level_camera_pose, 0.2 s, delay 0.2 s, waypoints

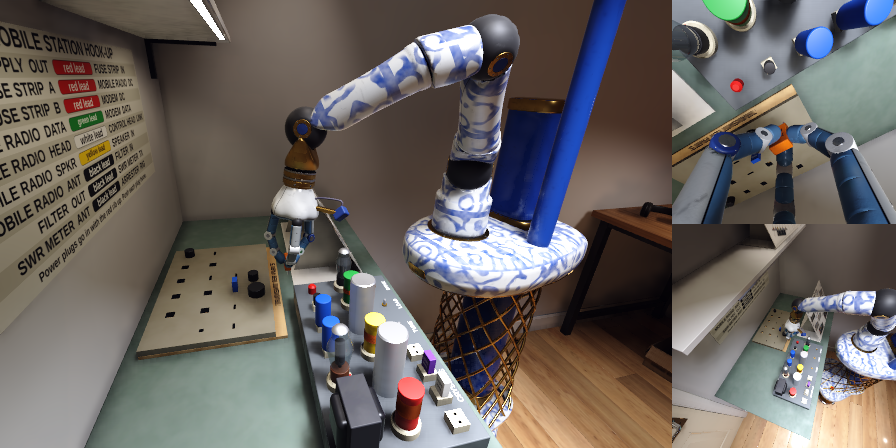R -86 331 582, -14 98 -10, -71 -17 -69, 8, tips 0 -12 146, 10 6 145, -11 7 146. Base. Camera 497, 1 40 92, 100 -3 0
R478583395486598490429483431008t500500500i500500500m500500500 B500500500

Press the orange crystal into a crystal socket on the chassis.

R496578378484598487429479432009t500520488i478487484m523483482
